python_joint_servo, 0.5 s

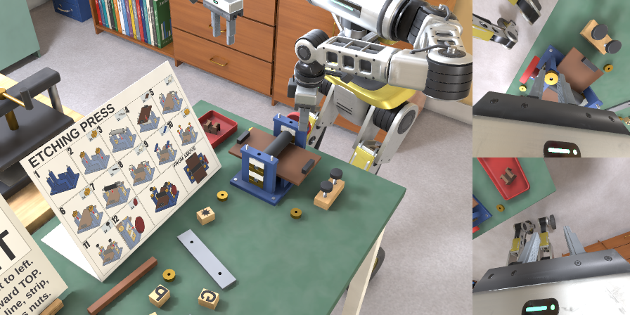R joints 132 66 -115 133 -68 89 -117, 304 -235 1042, 0 0 -100, 0 -100 0, 48. L joints 106 38 -104 123 -81 80 30, 342 110 970, 0 -1 -100, 80 61 -1, 24. Torso joints 407. Base. Camera 1111 743 1761, -48 -55 -68, -75 66 0
right.servo_j([2.310, 1.145, -2.015, 2.322, -1.195, 1.549, -2.034])
right.gripper.move(0.048)
left.servo_j([1.851, 0.668, -1.806, 2.154, -1.416, 1.397, 0.526])
left.gripper.move(0.024)
torso.move(0.407)
base.move(0.000, 0.000, 0.000)

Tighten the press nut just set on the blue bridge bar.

right.servo_j([2.310, 1.144, -2.016, 2.322, -1.196, 1.548, -2.033])
left.servo_j([1.805, 0.670, -1.759, 2.149, -1.432, 1.438, -0.657])
left.gripper.move(0.000)
